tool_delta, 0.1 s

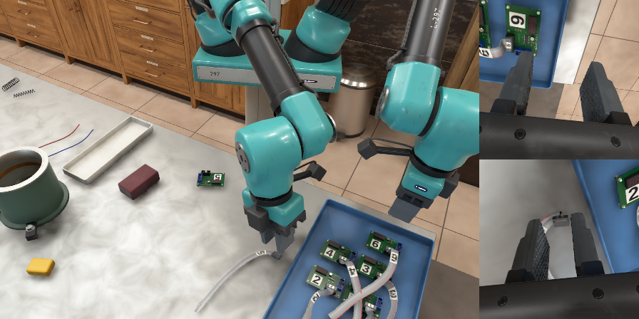R 63 547 379, 15 98 -16, 70 -21 -68, 25. L 292 505 423, -9 100 4, 51 1 86, 48. Camera 1395, -1 68 73, 100 1 0

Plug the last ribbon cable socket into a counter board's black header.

R500503511500500499500 L500500501500500500500
